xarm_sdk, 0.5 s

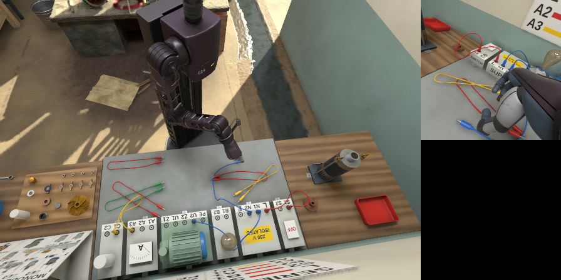R 434 -81 142, 15 35 -93, 92 -39 1, 21, tips 14 17 90, 14 63 92, 6 37 62, -8 34 56, -18 33 50. Base. Camera 598 -460 1026, -31 33 -89, 68 73 3
arm.set_servo_cartesian([434.4, -80.8, 142.0, 179.6, -22.3, 66.9])
arm.set_gripper_position(216)
arm.move_thumb(13.8, 16.6, 90.2)
arm.move_index(13.5, 62.5, 91.8)
arm.move_middle(5.5, 36.9, 62.1)
arm.move_ring(-8.3, 33.6, 55.6)
arm.move_little(-17.6, 33.0, 49.7)
base.move(0.0, 0.0, 0.0)

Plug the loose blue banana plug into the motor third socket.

arm.set_servo_cartesian([437.2, -77.9, 140.8, 179.7, -22.0, 66.9])
arm.set_gripper_position(222)
arm.move_thumb(13.8, 16.6, 90.3)
arm.move_index(13.3, 62.7, 91.9)
arm.move_middle(5.5, 36.9, 62.2)
arm.move_ring(-8.4, 33.6, 55.0)
arm.move_little(-17.5, 32.3, 49.9)
base.move(0.3, 1.2, 0.0)
